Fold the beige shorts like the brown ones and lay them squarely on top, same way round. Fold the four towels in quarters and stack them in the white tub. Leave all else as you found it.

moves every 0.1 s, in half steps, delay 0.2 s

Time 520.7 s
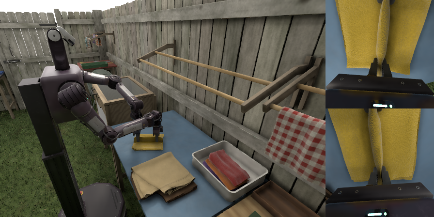C526 R489700517500600500501500600010e419647458 L454700517500600500499500400011e408599566

R497452501 L497454498e502472508
R497448501 L497452501
R497448501 L499450502
R498450499 L497448501e502468508
R498454499 L498452499e505456503
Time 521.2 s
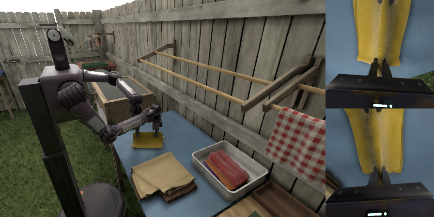C526 R489688516501600500501500600010e419646460 L453688517500600500499500400011e409592569

R498458499 L498458499e504456500
R497464501503506499500 L497464501504508498500e505450496
R499468502508514495500e502496504 L498468503508516495500e508446486
R499470502510520494500e496504495 L501472505510518494500e508448482
R500470500511522493500 L503472507513520494500e507454481
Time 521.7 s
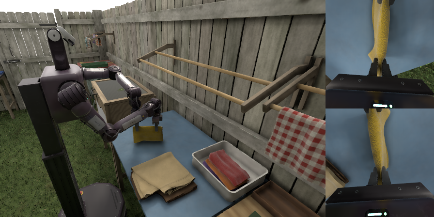C526 R489676517501600502504498600010e419645462 L454676517501600502495502400011e410579568

R500472500511520493500 L505470508513522494500
R500472500513520494500 L506470510513522494500e502464485
R499472502513522494500 L506472513511520493500e500456484
R499472502511522493500 L506474513511520493500e499460486
R498472499511520493500 L507474516513520494500e498472492
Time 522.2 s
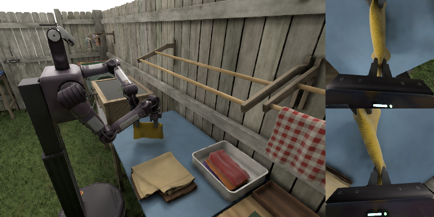C526 R489669517509599512523486596010e416647460 L455669519508599513476514404011e411567564

R499474497513520494500 L509474517513522494500e497476493
R499476497513522494500 L510474518511522493500e496476495
R501476498511522493500 L512474519511520493500
R500476500510520494500 L511476521513520494500
R499478497512520495500 L510478522513520494500
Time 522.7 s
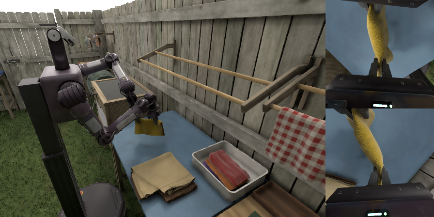C526 R490662516518596521540473588010e413649457 L458662524518596521460526412011e410559563

R500480496513520494500 L513478522511520493500
R499480495511520493500 L515480523511520493500
R498480496511522493500 L515482525513522494500
R499482497513522494500 L515484525513522494500
R500484496513520494500 L517484526511520493500
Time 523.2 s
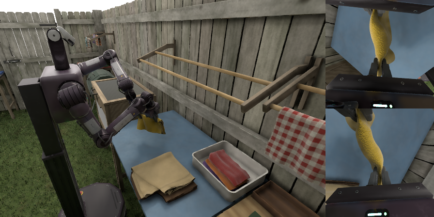C526 R490656516528592527554462575010e412650452 L463656530528592527446538425011e408554563

R499486495511520493500 L517486526511520493500
R499488495511522493500 L518488529511520493500
R500490493513522494500 L518488529511522493500
R500492493513520494500 L518490529513522494500
R500494493511520493500 L518494529513520494500
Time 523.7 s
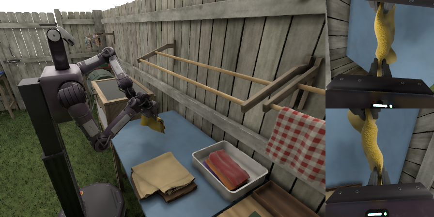C526 R491653514540587530564450558010e411652445 L468653537539587530435549442010e405550566

R498494496508514495500 L513496522509514493500
R498498499504506498500
R498498499
L497498501
hold
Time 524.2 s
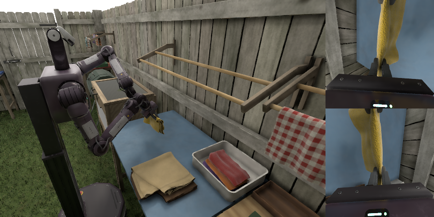C526 R491652513547583531569444546010e411652440 L472652542547583531431556454010e404549568

hold
hold
B501497500
B503490499
B505482498
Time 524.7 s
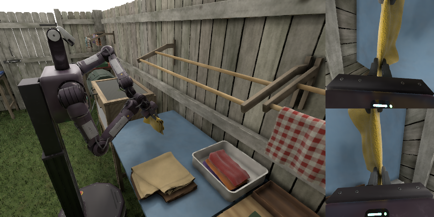C526 R491652513547583531569444547010e411652439 L472652542547583531431556454010e404549568

B507475497
B508468496
L501498494502500501500 B510461496
L498498496 B512455496
B513451495
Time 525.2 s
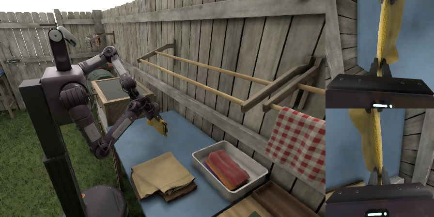C526 R500652502547583530569444546010e421652428 L481652532547583531431556454010e415549555

B514447494
B515443494
B516440494
B516438493
B517437493
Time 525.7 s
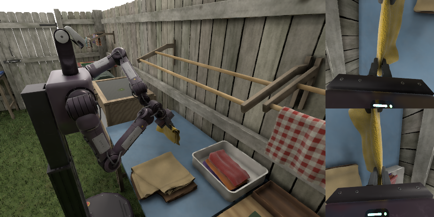C526 R521652477548583530570444545010e441652403 L502652507547583530430556456010e438549531

B517437493
B516438493
B516439493
B516442494
B515446495
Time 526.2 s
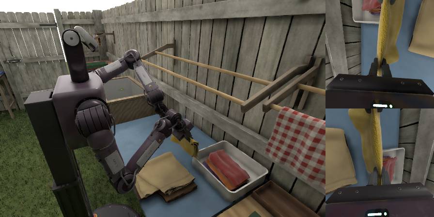C526 R545652446548583528571444543010e463652374 L527652476548583529429556458010e463549503

B513450495
B511455495
B510461495
B509467496
B507473497
